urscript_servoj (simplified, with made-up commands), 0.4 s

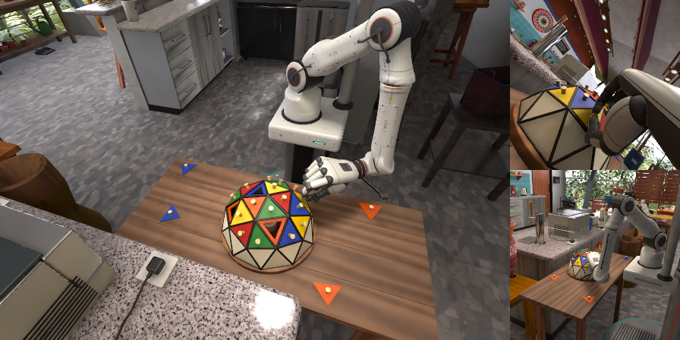R joints -57 47 125 -108 112 127, 458 114 124, 43 -66 -61, 48 -40 78, 0, tips 24 50 154, 26 80 157, 9 63 91, -14 60 82, -31 58 74. Torso joints 541. Base. Camera 1008 186 789, -65 -29 -70, -36 93 -4
servoj([-1.0032, 0.8166, 2.1774, -1.8916, 1.9482, 2.2191])
rq_move(254)
set_thumb([0.024, 0.050, 0.154])
set_index([0.026, 0.080, 0.157])
set_middle([0.009, 0.063, 0.091])
set_ring([-0.014, 0.060, 0.082])
set_little([-0.031, 0.058, 0.074])
set_torso([0.541])
set_base([0.000, 0.000, 0.0000])

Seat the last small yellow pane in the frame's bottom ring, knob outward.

servoj([-0.9967, 0.8214, 2.1782, -1.8958, 1.9432, 2.2270])
rq_move(253)
set_thumb([0.024, 0.049, 0.154])
set_ring([-0.014, 0.060, 0.081])
set_little([-0.030, 0.057, 0.075])
set_base([0.000, 0.000, 0.0001])
